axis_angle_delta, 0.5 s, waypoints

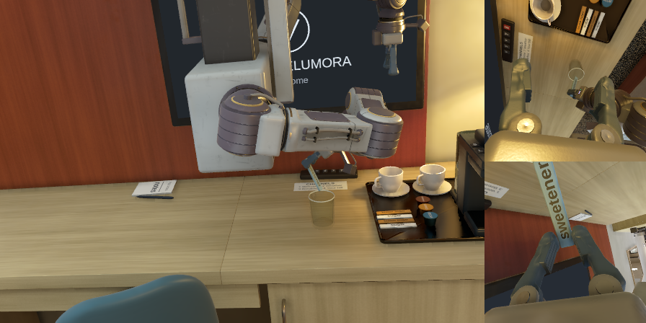R 149 159 192, -64 37 -68, -50 -87 0, 16. L 371 252 404, 0 0 -100, 0 -100 0, 72. Base. Camera 167 -1073 708, -15 91 -38, 99 12 -11

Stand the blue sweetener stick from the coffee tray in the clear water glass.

right position: 1.5 -0.7 -4.9; rotation: 0.39 0.92 -0.09 7.9; gripper: 1.3
base: 0.0 0.0 0.0
